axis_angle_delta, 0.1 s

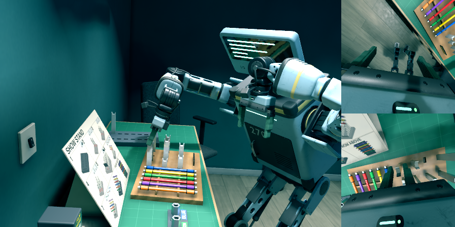R 579 -224 131, 28 -20 -94, -58 -81 0, 26. L 398 169 289, 0 0 -100, 0 -100 0, 110. Base. Camera 1175 856 601, -52 -81 -27, -85 52 6

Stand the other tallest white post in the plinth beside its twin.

right position: 0.0 0.0 0.0; gripper: 0.0
base: 0.0 0.0 0.0
